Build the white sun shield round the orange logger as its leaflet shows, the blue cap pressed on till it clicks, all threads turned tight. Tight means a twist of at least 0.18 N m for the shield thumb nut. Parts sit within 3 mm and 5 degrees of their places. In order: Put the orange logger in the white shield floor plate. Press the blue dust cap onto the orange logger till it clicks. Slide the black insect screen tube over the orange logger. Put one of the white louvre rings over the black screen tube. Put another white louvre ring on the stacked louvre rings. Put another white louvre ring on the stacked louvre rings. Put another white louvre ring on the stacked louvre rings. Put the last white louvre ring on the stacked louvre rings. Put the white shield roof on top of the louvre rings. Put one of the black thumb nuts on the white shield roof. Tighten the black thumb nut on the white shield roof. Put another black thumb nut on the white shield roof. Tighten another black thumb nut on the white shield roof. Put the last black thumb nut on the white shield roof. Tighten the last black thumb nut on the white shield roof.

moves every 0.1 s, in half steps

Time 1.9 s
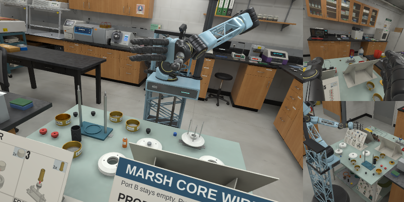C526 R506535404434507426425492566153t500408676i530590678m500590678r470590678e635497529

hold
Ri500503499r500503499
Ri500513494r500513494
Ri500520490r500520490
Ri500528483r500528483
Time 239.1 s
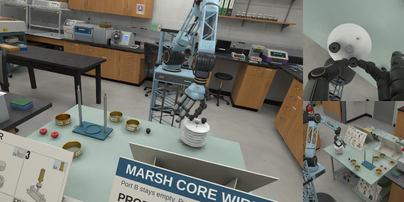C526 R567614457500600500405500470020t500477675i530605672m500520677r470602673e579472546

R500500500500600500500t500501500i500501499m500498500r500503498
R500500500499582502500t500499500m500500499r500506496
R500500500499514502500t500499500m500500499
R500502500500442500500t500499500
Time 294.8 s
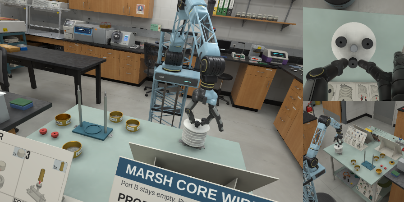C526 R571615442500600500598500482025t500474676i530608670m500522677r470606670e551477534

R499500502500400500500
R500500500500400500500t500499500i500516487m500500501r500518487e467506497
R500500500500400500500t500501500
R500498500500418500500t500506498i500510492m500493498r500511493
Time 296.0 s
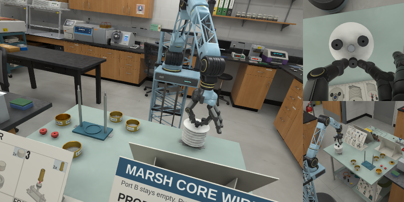C526 R571615442500600500585500447020t500476675i530604672m500519677r470604672e554477534

R499500502500600500500t500506498i500496502m500491497r500497502
R499500502500600500500t500501500i500503498m500498500r500503498
R499500502500592500500t500499500i500506496m500499500r500506496
R499500502500556500500t500498500i500505497m500500499
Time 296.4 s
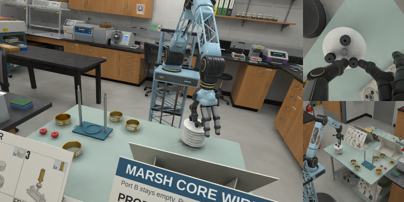C526 R571615442500600500534500406023t500475675i530606671m500521678r470605671e562477535

R499500502500520500500t500498500
Rm500499499
hold
Rt500501500
R500500500500476500500t500501500
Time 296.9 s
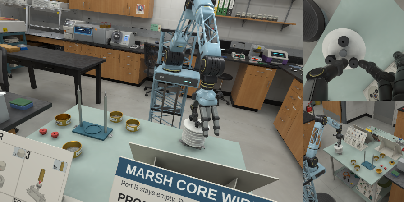C526 R571615442500600500531500405025t500474675i530607670m500522677r470607670e563477535

R500500500500438500500m500497500
R499500502500410500500
R499500502500400500500
R499500502500400500500m500497499
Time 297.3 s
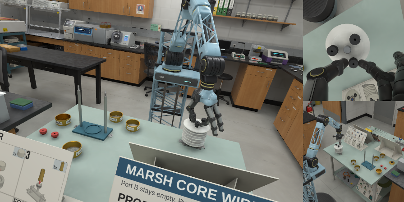C526 R571615442500600500576500435024t500475675i530607670m500522678r470607670e556477535

R500500500500400500500
R500500500500400500500e468504495
R500500500500400500500
R502500501500400500500i500518487m500499500r500518487
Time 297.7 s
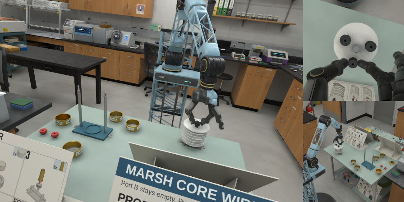C526 R571615442500600500600500500023t500474676i530607670m500521677r470607670e549478534

R500500500500400500500t500505499i500515489m500494499r500515490
R500500500500400500500t500509497i500504497m500488496r500504497
R500498500500450500500t500512496i500493505m500485494r500492506
R500498500500526500500i500492506m500487495r500492506
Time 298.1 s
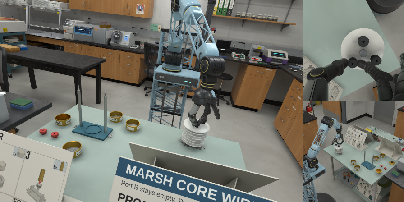C526 R571615442500600500582500557020t500475675i530616664m500518677r470616664e542479533

R503498499500582500500i500492505m500486495r500492505
R503498499500600500500i500492505r500492505
R500498500500602500500i500492505m500486495r500492505
R500498500500602500500i500492505r500492505
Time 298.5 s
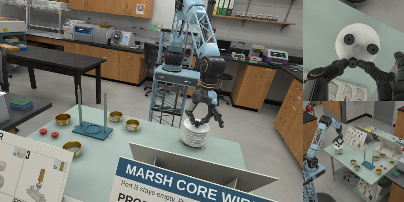C526 R571615442500600500600500497020t500476675i530607670m500518677r470607670e549478534

R500498500499600502500i500492505r500492505
R499498502499600502500i500492504r500493504
R499498502500600500500t500509497i500495502m500487495r500496502
R499500502500600500500t500504499i500501499m500495498r500501499
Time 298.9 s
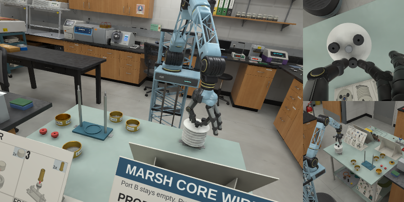C526 R571615442500600500574500433020t500476675i530597675m500519677r470598675e557477535

R499500502500600500500t500499500i500505498m500499500r500504498
R499498502500550500500i500505498m500500499
R498500503500474500500t500498500m500500499
R496500502500418500500
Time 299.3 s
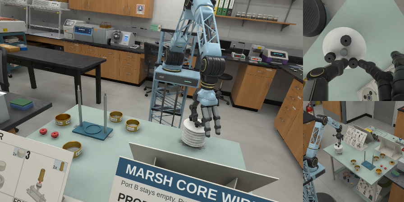C526 R571615442500600500542500409023t500475675i530602673m500521677r470602673e561477535

R499500502500400500500m500499500
R502500501500398500500
R500500500500400500500e468504495
R500500500500400500500
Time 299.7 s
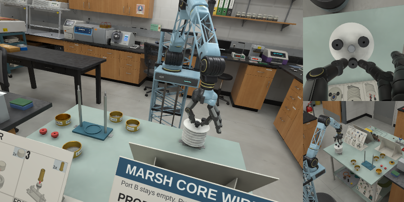C526 R571615442500600500594500465024t500474675i530602673m500521677r470603673e553477534

R500500500500400500500
R497500501500400500500t500499501i500521486m500501501r500519487
R498500499500400500500t500501500i500522484m500500501r500522484
R500500500499402502500t500504499i500515489m500494498r500515488
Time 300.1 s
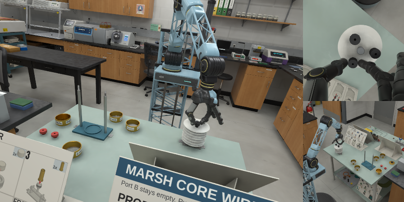C526 R571615442500600500594500535026t500473676i530619662m500522678r470617663e545479533

R500498500500450500500t500509497i500501499m500487495r500502498
R502500501500526500500t500512496i500495504m500483493r500495504
R502500501500582500500i500492506m500485494r500494504
R502498501500600500500i500493505m500485495r500495504
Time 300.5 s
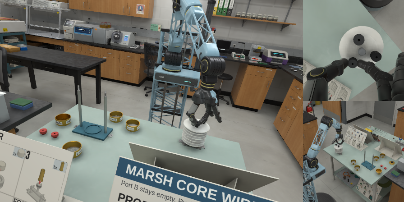C526 R571615442500600500594500533020t500475675i530614666m500518677r470613667e545479533

R500498500500602500500i500496503r500497502
R500498500500602500500i500499501r500499500
R499498502500602500500
R499498502500600500500
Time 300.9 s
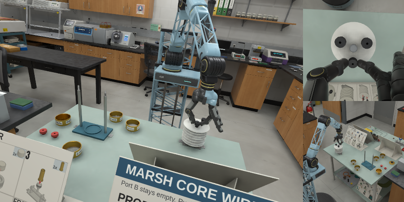C526 R571615442500600500593500463020t500475675i530608670m500519677r470604673e553477534

R499500502500600500500t500509497m500487495
R499500502500600500500t500503499m500494498r500503498
R498498503500600500500t500499500m500499500r500502499
R498498503500552500500m500500499
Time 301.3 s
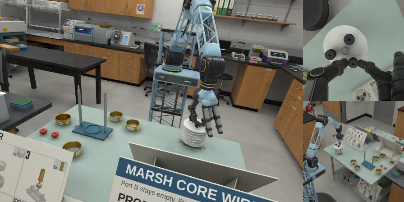C526 R571615442500600500546500411022t500475675i530609670m500521678r470602674e561477535

R499500502500476500500t500498500m500500499r500503498
R497502501500420500500t500498500m500499499
R497500501500400500500t500498500i500502499m500500499r500504498
R501500503500398500500t500499500m500501500e467502497
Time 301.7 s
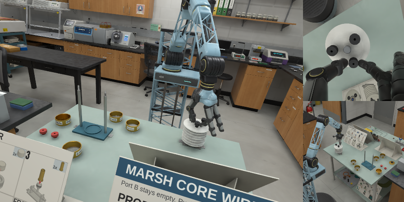C526 R571615442500600500575500434026t500473675i530609670m500522677r470603674e556477535

R502500501499398502500t500501500m500499500
R500500500499400502500m500499500
R500498500500400500500t500501500i500507495m500501500r500509494
R497500501502400501500t500499501i500516487m500501501r500517487
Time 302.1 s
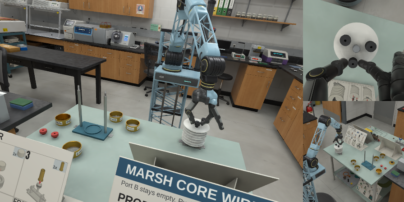C526 R571615442500600500600500500025t500474675i530610669m500522677r470609670e549478534

R500500500500400500500m500502501r500516487
R500500500500402500500t500503499i500509492m500495499r500509492
R500498500500450500500t500509497i500501499m500487496r500499500
R500500500500526500500t500512496i500496503m500483494r500495504
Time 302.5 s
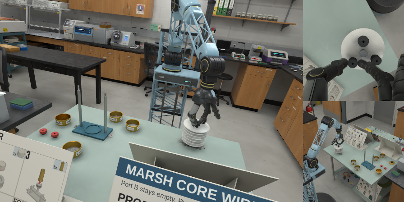C526 R571615442500600500582500557022t500474675i530619662m500520677r470619662e542479533

R503500499500582500500i500494505r500494505
R502500501500600500500t500511497i500494505m500485495r500495504
R500500500500602500500i500496503m500486495r500496503
R500498500500602500500i500496502
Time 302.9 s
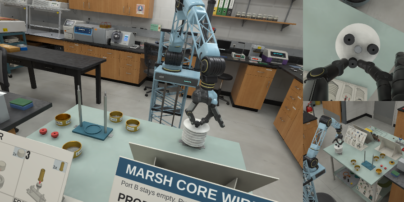C526 R571615442500600500600500497020t500476675i530611668m500519677r470611668e549478534

R500500500500600500500i500497502r500497502
R499500502500600500500
R499500502500600500500t500508497i500496502m500487495
R499500502500600500500t500503499i500498501m500494498r500501499
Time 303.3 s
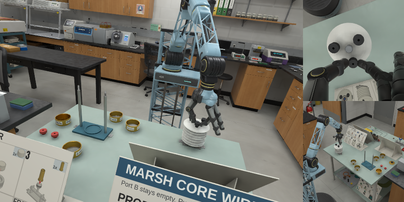C526 R571615442500600500574500432020t500476675i530607671m500520677r470608670e557477535

R499500502500598500500t500499500i500501499m500499500
R499500502500550500500m500499500
R499500502500474500500t500498500m500500499r500501500
R497500501500418500500t500498500m500500499r500500501
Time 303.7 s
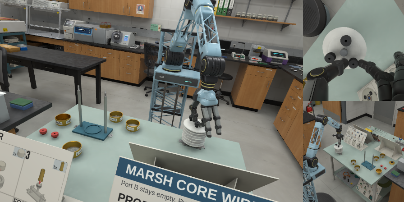C526 R571615442500600500548500413023t500475675i530608670m500521678r470609669e560477535

R497500501500400500500
R499500502500400500500r500499500e467502497
R501500503500400500500t500501500
R502500501499400502500t500501500r500502499
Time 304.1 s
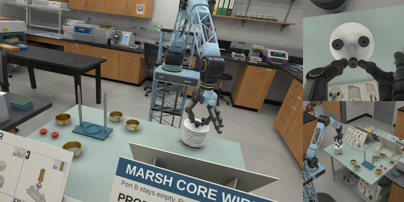C526 R571615442500600500594500465025t500474675i530608670m500522677r470605672e553477534

R500500500500400500500
R498500499500400500500t500499500i500514489m500502501r500515489
R500500500500400500500i500516487m500498501r500519485
R500498500500400500500t500502500i500513490m500498500r500515488
